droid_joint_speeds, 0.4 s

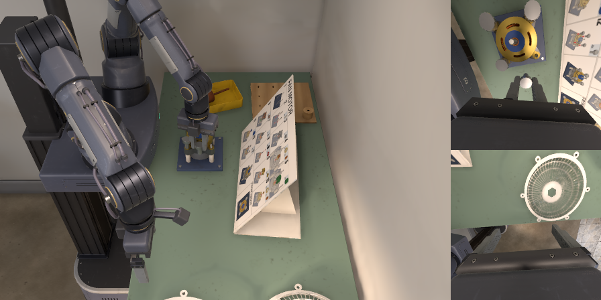R joints 21 1 -37 101 -11 62 -53, 231 -542 256, 0 0 -100, 0 -100 0, 110. L joints -70 54 -28 105 15 42 111, 319 -99 130, -1 0 -100, 96 -28 -1, 24. Torso joints 580. Base. Camera 402 -1026 1086, 0 69 -73, 100 0 0

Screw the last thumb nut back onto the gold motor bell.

[0.00, 0.00, 0.00, 0.00, 0.00, 0.00, 0.00, 0.00, -0.16, 0.01, -0.51, 0.03, 0.41, 0.17, 1.34, 1.00, 0.000, 0.000, 0.000, 0.000]
